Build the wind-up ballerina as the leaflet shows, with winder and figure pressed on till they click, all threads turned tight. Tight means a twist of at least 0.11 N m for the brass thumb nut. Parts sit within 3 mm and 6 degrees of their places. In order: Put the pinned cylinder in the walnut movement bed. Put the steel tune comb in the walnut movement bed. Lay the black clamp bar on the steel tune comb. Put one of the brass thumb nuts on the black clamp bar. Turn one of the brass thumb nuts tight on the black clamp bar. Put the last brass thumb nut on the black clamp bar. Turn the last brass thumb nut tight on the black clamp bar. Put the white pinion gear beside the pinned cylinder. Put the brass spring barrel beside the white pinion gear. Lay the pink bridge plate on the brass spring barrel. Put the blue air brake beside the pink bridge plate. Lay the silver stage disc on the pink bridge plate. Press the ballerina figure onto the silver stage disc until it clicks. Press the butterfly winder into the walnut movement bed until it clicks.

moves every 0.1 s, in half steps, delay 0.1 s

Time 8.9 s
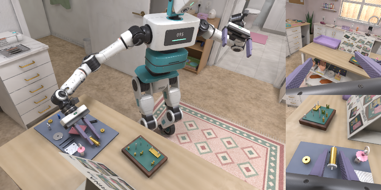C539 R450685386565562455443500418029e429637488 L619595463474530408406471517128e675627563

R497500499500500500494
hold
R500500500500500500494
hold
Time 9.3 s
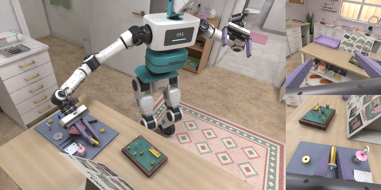C539 R450685386565562456443500418019e429637488 L619595463474530408406471517128e675627563

R500500500500500500494
hold
R500500500500500500494
R500496500
R502482499
R505464496
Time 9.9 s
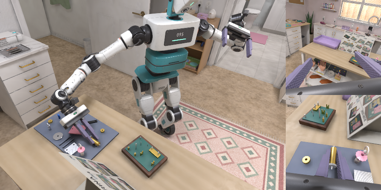C539 R450683386565562455443500418019e429637488 L619595463474530408406471517128e675627563

R522446480500502500500
R543436462500504500500
R564448445500506500500
R578470435500506500500
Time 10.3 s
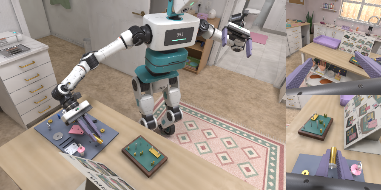C539 R459672379563562454441500419019e428632484 L619595463474530408406471517128e675627563

R586482434499508498500
R589486437497510499500
R599492450498510501500
R604496463500508500500
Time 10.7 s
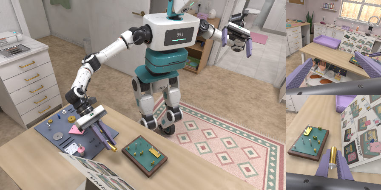C539 R476669367561562451437500422019e432631476 L619595463474530408406471517128e675627563

R607502477499508498500
R609506487499508498500
R606508495500508500500
R596508499500506500500
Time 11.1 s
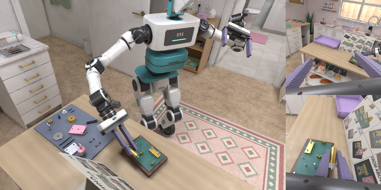C539 R502670363557562447432500427019e439635470 L619595463474530408406471517128e675627563

R571514500499504498500
R543520500499504498500
R520522501
R509518501500500500500
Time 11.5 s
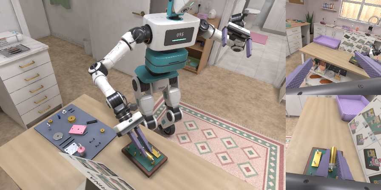C539 R513673363556562445429501429019e443638468 L619595463474530408406471517128e675627563

R500514500
R498510501
hold
hold
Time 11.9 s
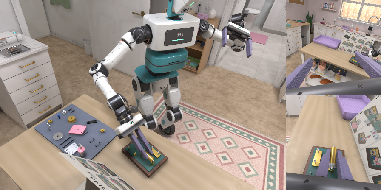C539 R513676363556562445430500429019e444639468 L619595463474530408406471517128e675627563

hold
R500502500
R500504500e503508503
R500508500
R500508500
R500508500
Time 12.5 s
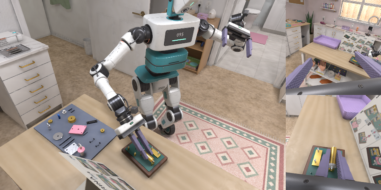C539 R513677363556562445430501429019e444640468 L619595463474530408406471517128e675627563

R500508500
R500508500
R500510500
R500508500
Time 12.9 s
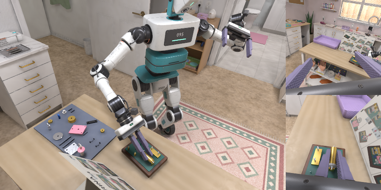C539 R513679363556562445430500429019e445641469 L619595463474530408406471517128e675627563

R498506501
R498504501
hold
hold
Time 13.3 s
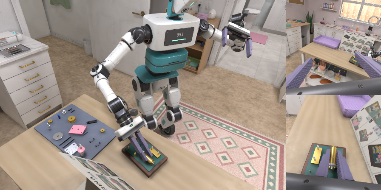C539 R512680363556562445430500429019e445641469 L619595463474530408406471517128e675627563

R500500500498500501510
R500500500498500501507
hold
hold
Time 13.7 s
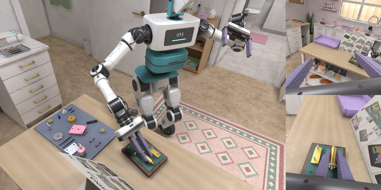C539 R512680363556562444430500429029e444641469 L619595463474530408406471517128e675627563

R500496500
R500482500
R496466501501496502520
R488448507503484503500
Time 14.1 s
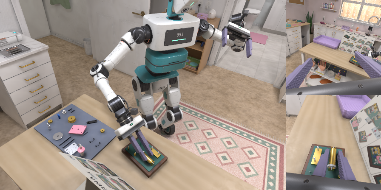C539 R512676363556562445430499428026e444640468 L619595463474530408406471517128e675627563

R481436512503472503536
R475440514502464506500
R474454517502462506540
R472468517504462505540
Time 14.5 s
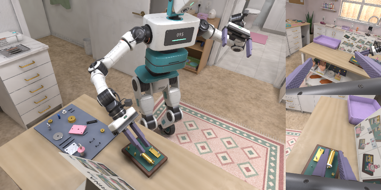C539 R507664366565565461450499414049e444633464 L619595463474530408406471517128e675627563

R474478515504462505521
R475490514502464506500
R478498515502468506500
R481502512501474504500
